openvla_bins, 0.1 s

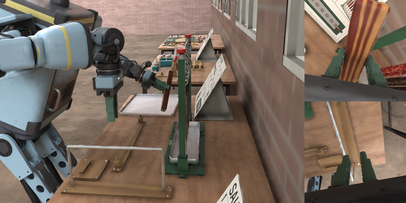R -111 39 938, 4 96 29, -15 29 -95, 20. L 67 -63 1612, 89 45 -1, 14 -29 -95, 41. Base. Camera 576, -4 -96 -29

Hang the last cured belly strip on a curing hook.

128 128 128 128 128 128 47 129 128 119 140 135 124 71 128 128 128
